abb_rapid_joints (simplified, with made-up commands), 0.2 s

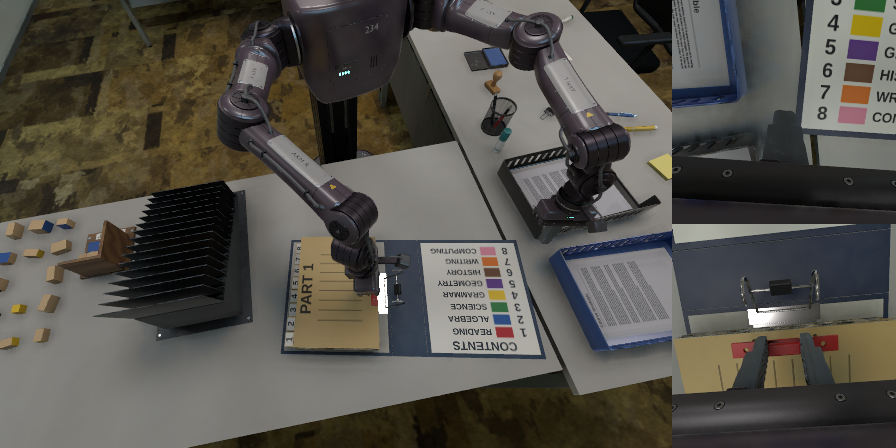R joints 103 24 -115 58 -65 28 62, 656 -167 854, 10 24 -97, 93 -38 0, 31. L joints 97 25 -111 40 -67 20 -92, 708 286 839, 23 -10 -97, -38 -92 1, 0. Torso joints 614. Base. Camera 853 -299 1616, -44 12 -89, 35 93 -5
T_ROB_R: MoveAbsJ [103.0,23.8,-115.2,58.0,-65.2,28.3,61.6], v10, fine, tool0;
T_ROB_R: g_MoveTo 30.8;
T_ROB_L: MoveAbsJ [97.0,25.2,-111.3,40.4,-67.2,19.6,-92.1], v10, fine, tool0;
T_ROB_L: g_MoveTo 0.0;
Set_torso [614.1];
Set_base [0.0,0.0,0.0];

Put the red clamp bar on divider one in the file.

T_ROB_R: MoveAbsJ [101.8,24.6,-114.8,59.2,-63.8,26.6,62.0], v80, fine, tool0;
T_ROB_R: g_MoveTo 0.5;
